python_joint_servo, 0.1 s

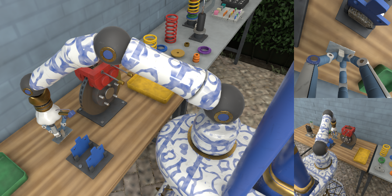R joints -22 57 4 69 -5 54 -63, 594 242 73, 0 0 -100, -1 100 0, 9, tips 0 -24 146, 7 3 146, -4 3 146. Torso joints 534. Base. Camera -11 470 780, 41 -58 -70, -83 -56 -2
arm.servo_j([-0.385, 1.001, 0.076, 1.199, -0.084, 0.947, -1.100])
arm.gripper.move(0.009)
arm.move_thumb(0.000, -0.024, 0.146)
arm.move_index(0.007, 0.003, 0.146)
arm.move_middle(-0.004, 0.003, 0.146)
torso.move(0.534)
base.move(0.000, 0.000, 0.000)

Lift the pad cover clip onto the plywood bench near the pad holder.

arm.servo_j([-0.383, 1.051, 0.075, 1.188, -0.089, 0.901, -1.100])
arm.gripper.move(0.000)
arm.move_thumb(0.000, -0.015, 0.143)
arm.move_index(-0.005, -0.003, 0.139)
arm.move_middle(0.007, -0.004, 0.139)
